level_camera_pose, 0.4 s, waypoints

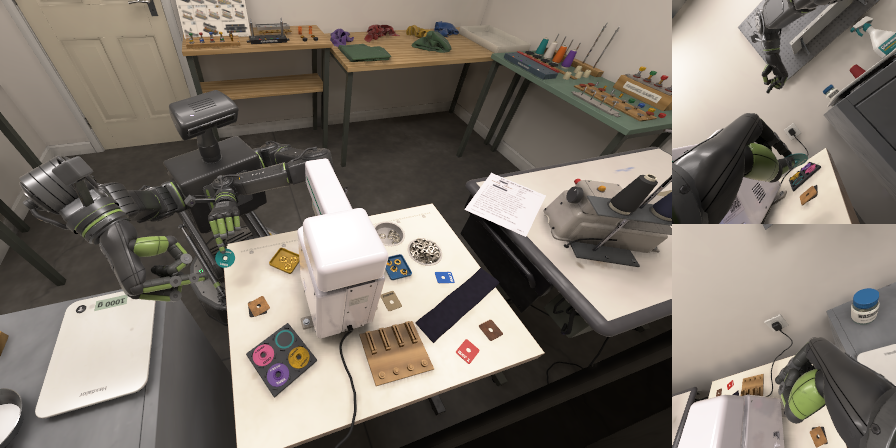R -194 407 260, 85 48 19, 1 35 -94, 0, tips 21 44 80, 18 48 125, 6 44 74, -10 40 66, -22 39 60. L -268 635 490, 24 54 -81, -11 84 53, 0, tips 16 -39 124, 17 -51 125, 6 -45 64, -10 -42 58, -21 -41 52. Base. Camera 1515, 3 73 68, 100 -4 0
R451602315585548519501535406000t500500500i500500500m500500500r500500500l500500500 L433659373524554419489584553000t500500500i500500500m500500500r500500500l500500500 B500500500

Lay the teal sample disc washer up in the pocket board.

R452602315585548519501535406000m500500501 Lt502493498i502507497l501501501 B507430543
